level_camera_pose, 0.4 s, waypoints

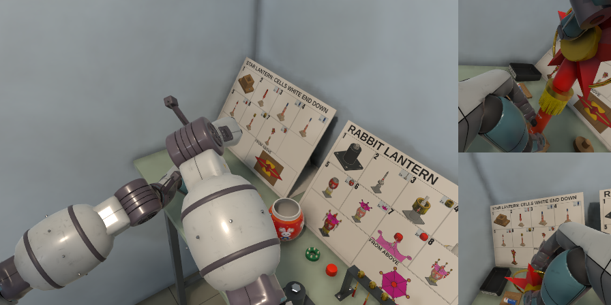R -54 536 735, -38 71 59, 85 0 53, 28, tips 20 32 153, 30 80 154, 5 81 154. L -65 706 736, 72 65 25, 32 0 -95, 6, tips 22 -39 153, 24 -75 155, 9 -55 79. Base. Camera 770, 0 61 79, 100 0 0
R486634434462571559585500553028t500500500i500500500m500500500 L484677434572565525532500405006t500500500i500500500m500500500 B500500500

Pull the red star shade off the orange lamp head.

R486627434463571559585500553014t504524494i499485495m500492497 L484677434572565524532500405000t502479493i504523492
